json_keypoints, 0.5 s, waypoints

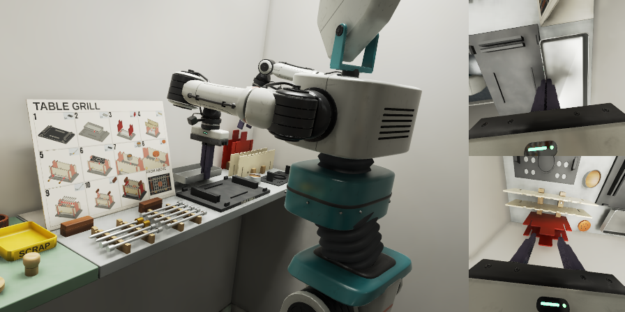R 670 -285 196, 27 5 -96, -19 98 0, 58. L 532 29 48, 1 0 -100, 98 20 1, 2. Base. Camera -397 847 397, 68 -70 -21, -69 -71 12
{"right": {"points": [637.0, -291.6, 311.3, 677.1, -323.6, 196.1, 662.0, -247.1, 195.9]}, "left": {"points": [531.7, 29.4, 168.3, 543.4, 31.1, 48.4, 521.5, 26.6, 48.2]}, "base": [0.0, 0.0, 0.000]}

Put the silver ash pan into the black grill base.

{"right": {"points": [637.0, -291.4, 312.1, 677.2, -323.6, 197.0, 662.0, -247.1, 196.7]}, "left": {"points": [422.8, 3.8, 187.7, 433.6, 5.2, 67.8, 413.8, 1.3, 67.6]}, "base": [0.1, 0.0, 0.000]}
